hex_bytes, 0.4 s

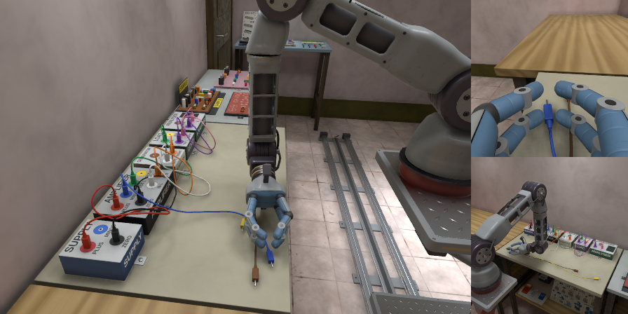R 79 470 483, 2 31 -95, -100 0 -2, 11, tips 18 -14 146, 18 14 146, -18 14 146, -18 -14 147. Base. Camera 514, 1 49 87, 100 -2 0

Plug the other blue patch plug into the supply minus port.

77E7EE82A800800800E7E800800800800800800800800800800800800800800800
